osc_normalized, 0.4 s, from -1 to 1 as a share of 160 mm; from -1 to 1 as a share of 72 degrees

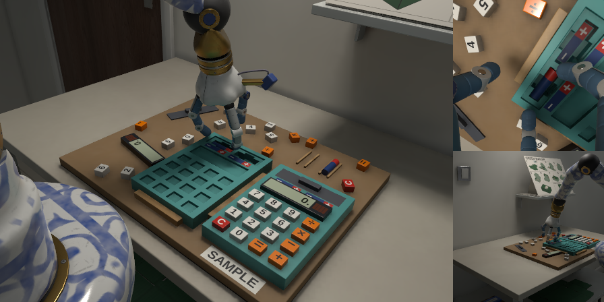R 540 77 869, 26 -1 -96, -96 -1 -26, 68, tips 0 -42 147, 36 21 147, -36 21 146. Base. Camera 17 -328 1252, 66 51 -55, 64 -77 5

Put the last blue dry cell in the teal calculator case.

[-0.003, 0.000, 0.093, 0.000, 0.000, 0.000, 0.04, 0.000, 0.000, 0.000, 0.000, 0.000, 0.000, 0.000, 0.000, 0.000, 0.000, 0.000, 0.000]
